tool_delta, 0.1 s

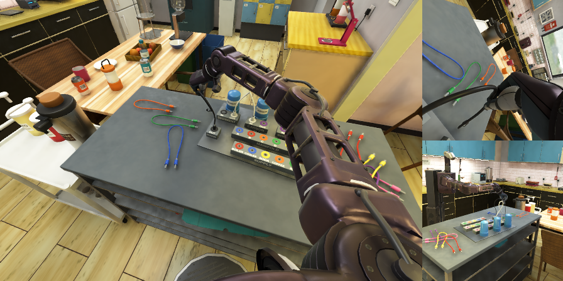R -43 393 576, 9 94 33, -97 0 26, 0, tips 13 33 106, 14 47 107, 5 38 53, -8 36 47, -18 35 43. Base. Head -20 50. Camera 579, 0 77 64, 100 0 0

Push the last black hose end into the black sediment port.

R502501505500500500500t500506497i501493496m500500504r500499503l500500502 B500500500
